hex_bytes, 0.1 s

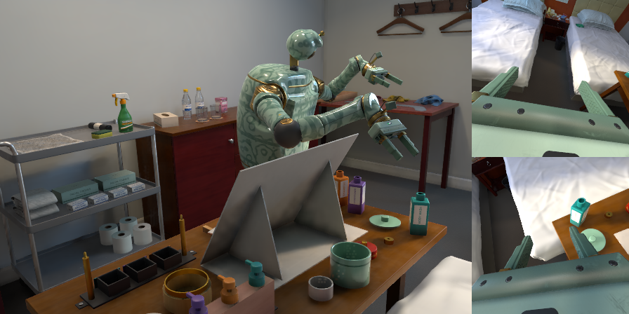R 511 345 1217, 41 63 -66, -85 0 -53, 68. L 714 201 1898, 62 40 -67, -74 1 -68, 110. Base. Camera 534, -1 27 96, 100 4 0

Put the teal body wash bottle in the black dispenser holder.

80A8288756F580C8E2627800800800800800800000800800800
